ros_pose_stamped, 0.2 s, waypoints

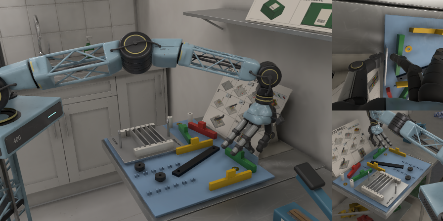R 922 278 877, -9 -8 -99, -77 -62 12, 12, tips 0 -19 175, 30 123 158, 0 17 178, -30 122 159. Camera 896 -880 1489, -24 90 -37, 97 24 -4
pose: {position: {x: 0.9221, y: 0.2782, z: 0.8769}, orientation: {x: 0.900, y: -0.432, z: -0.026, w: 0.054}}
gripper: {position: 0.0121}
thumb: {thumb_x: 0.0000, thumb_y: -0.0187, thumb_z: 0.1755}
index: {index_x: 0.0303, index_y: 0.1232, index_z: 0.1584}
middle: {middle_x: 0.0000, middle_y: 0.0167, middle_z: 0.1781}
ring: {ring_x: -0.0303, ring_y: 0.1220, ring_z: 0.1595}

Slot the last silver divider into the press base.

pose: {position: {x: 0.9212, y: 0.2774, z: 0.8656}, orientation: {x: 0.900, y: -0.432, z: -0.026, w: 0.055}}
gripper: {position: 0.0122}
thumb: {thumb_x: 0.0000, thumb_y: -0.0191, thumb_z: 0.1756}
index: {index_x: 0.0303, index_y: 0.1255, index_z: 0.1568}
middle: {middle_x: 0.0000, middle_y: 0.0161, middle_z: 0.1775}
ring: {ring_x: -0.0303, ring_y: 0.1254, ring_z: 0.1567}
